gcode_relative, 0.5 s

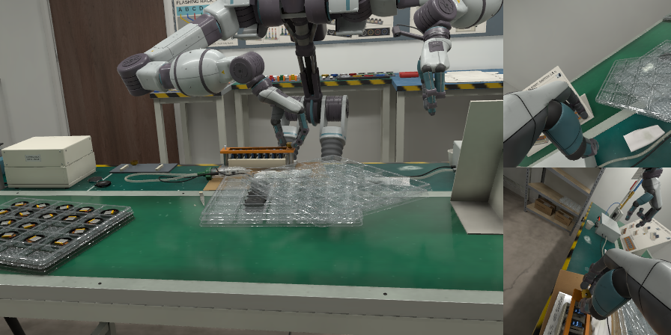R 499 80 88, 0 -1 -100, -1 100 -1, 17, tips 21 39 153, 34 77 155, 9 76 155. L 580 480 208, 1 0 -100, -98 -17 -1, 30, tips 22 -23 153, 22 -93 155, 9 -54 92. Base. Camera 1962 519 441, -90 -35 -27, -34 94 -6

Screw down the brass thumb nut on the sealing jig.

T1 G91 G1 X0.5 Y-0.4 Z0.0 A0.2 B0.3 C-38.8 S1.6
T2 G91 G1 X0.0 Y0.0 Z0.0 A0.0 B0.0 C0.0 S30.1
